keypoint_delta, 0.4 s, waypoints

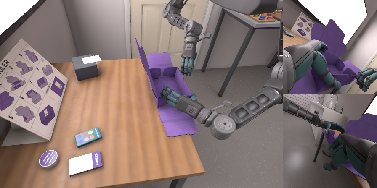R 267 492 697, 12 94 -31, -46 -22 -86, 53, tips 15 13 124, 20 81 126, 4 80 125, -13 81 121. L 173 473 518, -16 20 97, 94 32 9, 96, tips 16 23 117, 21 -116 118, 4 -116 120, -13 -119 115. Base. Camera 1275, 2 69 72, 100 -2 0

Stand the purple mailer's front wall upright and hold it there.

R497519594520479430476473469t500500500i500501500r500500500 L500510502504491501500505499t502498501i500500500m500500500r484510503 B500500500
